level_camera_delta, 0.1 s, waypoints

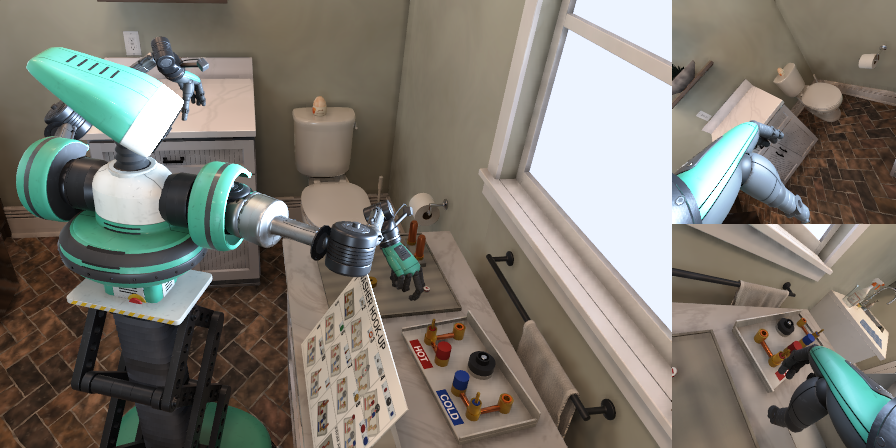R 226 956 1117, 0 100 -1, 69 -1 -72, 48, tips 14 16 124, 24 78 125, 6 79 125, -10 40 66, -21 39 60. L -394 647 1535, 0 100 0, -22 0 -97, 96, tips 15 12 123, 21 -106 124, 4 -106 125, -13 -107 122, -28 -104 102. Base. Camera 1884, 3 56 83, 100 -4 0

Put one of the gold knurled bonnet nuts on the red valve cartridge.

R466518572501483501499t500500500i500500500m500500500r500500499l500500500 L499500500500500500500 B500500500
